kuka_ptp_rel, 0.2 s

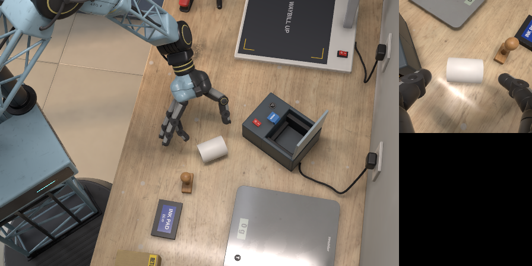R joints -97 50 -4 106 129 -52 58, 194 600 116, 66 -14 -74, -19 -98 1, 106, tips 0 -66 176, 30 124 157, 0 63 178, -30 124 157. Torso joints 677. Camera 831 320 1582, -39 16 -91, 55 83 -9

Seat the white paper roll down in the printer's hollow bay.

PTP_REL {A1 0.78, A2 1.13, A3 -0.26, A4 -0.01, A5 -0.72, A6 1.23, A7 0.54}
GRIP(90.5)
SET_thumb({thumb_x 0.0, thumb_y 6.8, thumb_z 0.5})
SET_index({index_x 0.0, index_y -3.0, index_z 1.3})
SET_middle({middle_x 0.0, middle_y -10.9, middle_z 0.0})
SET_ring({ring_x 0.0, ring_y -2.9, ring_z 1.8})
